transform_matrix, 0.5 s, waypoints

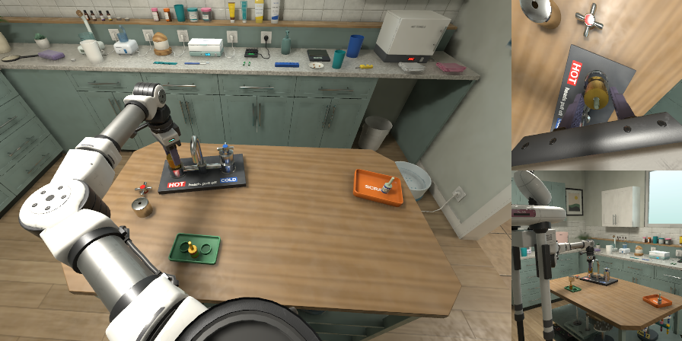R 835 230 949, 1 -1 -100, 80 59 0, 48. Base. Head -4 46. Camera 250 -6 1462, 70 -5 -72, -8 -100 0
matrix: -0.594 0.805 0.009 0.835 0.805 0.594 -0.007 0.230 -0.010 0.003 -1.000 0.949; gripper: 0.048
base: 0.000 0.000 0.000
head: -0.078 0.798

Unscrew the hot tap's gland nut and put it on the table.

matrix: 0.256 0.967 0.007 0.835 0.967 -0.256 -0.007 0.230 -0.005 0.009 -1.000 0.949
